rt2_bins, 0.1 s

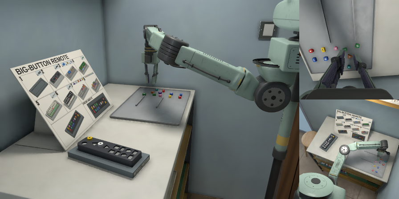R 718 -341 89, -1 1 -100, 99 -14 -1, 26. Camera 444 846 419, 22 -92 -34, -97 -23 0

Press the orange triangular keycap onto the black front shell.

0 128 122 120 127 128 133 201
